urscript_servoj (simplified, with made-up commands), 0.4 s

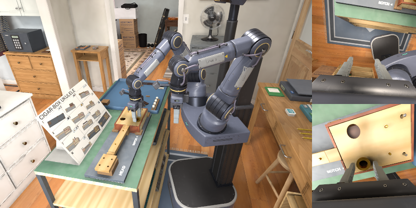R joints -45 53 -22 84 1 56 59, 465 47 939, 0 0 -100, -50 -87 0, 48. L joints 35 -11 26 108 -16 79 -23, 299 327 1117, 0 0 -100, -30 -96 0, 58. Torso joints 522. Base. Camera 480 1031 1606, -11 -85 -51, -99 14 -2
right: servoj([-0.7802, 0.9230, -0.3815, 1.4593, 0.0177, 0.9783, 1.0246])
right: rq_move(143)
left: servoj([0.6025, -0.1935, 0.4537, 1.8928, -0.2752, 1.3821, -0.4069])
left: rq_move(120)
set_torso([0.522])
set_base([0.000, 0.000, 0.0000])

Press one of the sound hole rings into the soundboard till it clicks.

right: rq_move(213)
set_base([0.000, 0.000, -0.0005])
